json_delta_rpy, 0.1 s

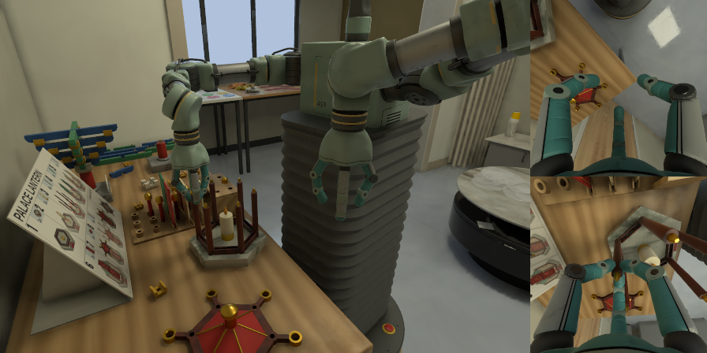R 507 -110 160, 0 1 -100, -68 74 1, 9, tips 0 -14 145, 9 5 146, -11 7 146. L 368 243 240, 0 0 -100, -92 39 0, 62, tips 0 39 147, 33 -20 147, -34 -19 147. Base. Camera 799 552 532, -57 -71 -41, -78 63 -2

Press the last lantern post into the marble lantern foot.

{"right": {"position": {"x": -0.2, "y": -0.1, "z": 0.6}, "grip": 0.02, "thumb": {"thumb_x": 0.0, "thumb_y": -8.1, "thumb_z": 4.0}, "index": {"index_x": 10.1, "index_y": 6.1, "index_z": 7.1}, "middle": {"middle_x": -10.1, "middle_y": 6.5, "middle_z": 6.6}}, "left": {"grip": 0.44}}
